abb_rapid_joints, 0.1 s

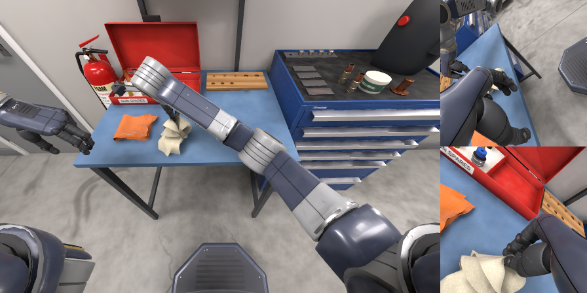R joints -25 75 -46 57 16 -96 56, 556 167 944, 1 0 -100, 100 3 1, 0, tips 14 37 125, 23 47 125, 5 48 124, -10 43 56, -22 42 51. L joints 86 91 -69 83 127 -105 -76, 363 392 1000, 0 0 -100, -8 100 0, 65, tips 15 -7 124, 24 -86 125, 7 -87 125, -10 -41 66, -21 -39 59. Torso joints 485. Base. Head 0 52. Camera 108 3 1339, 61 0 -79, 0 -100 0
T_ROB_R: MoveAbsJ [-24.8,74.7,-45.7,57.1,16.0,-95.6,55.6], vmax, fine, tool0;
T_ROB_R: g_MoveTo 0.0;
T_ROB_R: Set_thumb [14.1,36.9,125.2];
T_ROB_R: Set_index [23.2,47.3,124.7];
T_ROB_R: Set_middle [5.1,47.5,124.4];
T_ROB_R: Set_ring [-10.2,43.1,56.1];
T_ROB_R: Set_little [-21.9,41.9,50.9];
T_ROB_L: MoveAbsJ [85.7,90.8,-69.3,83.0,126.8,-105.0,-75.8], vmax, fine, tool0;
T_ROB_L: g_MoveTo 65.0;
T_ROB_L: Set_thumb [14.8,-6.6,124.3];
T_ROB_L: Set_index [23.5,-86.3,125.5];
T_ROB_L: Set_middle [6.7,-87.0,125.0];
T_ROB_L: Set_ring [-9.7,-40.5,66.3];
T_ROB_L: Set_little [-21.2,-38.8,59.4];
Set_torso [485.3];
Set_base [0.0,0.0,0.0];
Set_head [0.0,51.9];

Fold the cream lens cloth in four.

T_ROB_R: MoveAbsJ [-24.8,74.9,-45.6,57.5,16.1,-96.2,55.7], vmax, fine, tool0;
T_ROB_R: Set_thumb [18.2,69.3,109.9];
T_ROB_R: Set_index [18.8,33.3,118.4];
T_ROB_R: Set_middle [4.7,36.3,117.4];
T_ROB_R: Set_ring [-10.7,42.7,55.6];
T_ROB_R: Set_little [-21.3,41.1,51.5];
T_ROB_L: g_MoveTo 64.5;
T_ROB_L: Set_thumb [15.0,-7.4,125.0];
T_ROB_L: Set_index [23.5,-86.0,125.5];
T_ROB_L: Set_middle [6.6,-86.2,125.7];
T_ROB_L: Set_ring [-9.7,-40.6,66.4];
T_ROB_L: Set_little [-20.9,-38.7,59.3];
